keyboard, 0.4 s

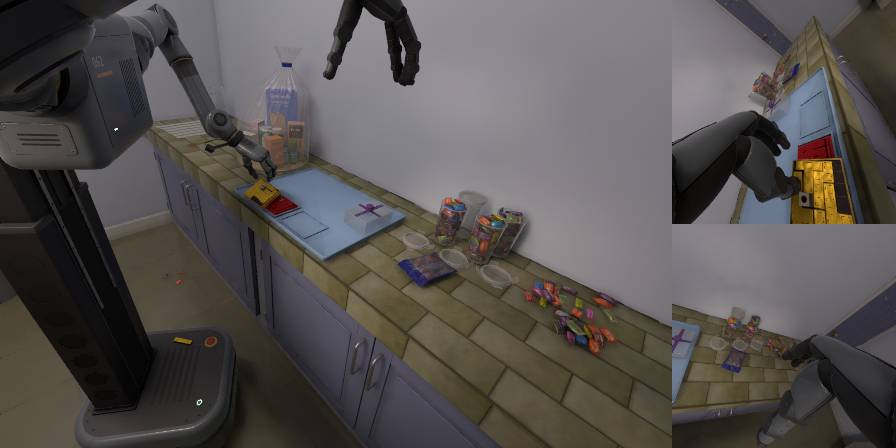R 52 53 525, 1 100 0, 98 -1 18, 96, tips 17 -11 123, 29 104 124, 6 105 125, -18 105 121. L -226 461 1003, 23 95 21, -93 15 34, 42, tips 17 -17 124, 26 -76 125, 6 -76 125, -13 -41 67. Base. Camera 1345, 4 54 84, 100 -8 0

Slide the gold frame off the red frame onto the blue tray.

L> a8 w6 k3 q15 l6 x14 thumb 0 -6 0 index 0 5 0 middle 0 3 -1 ring 0 0 -1
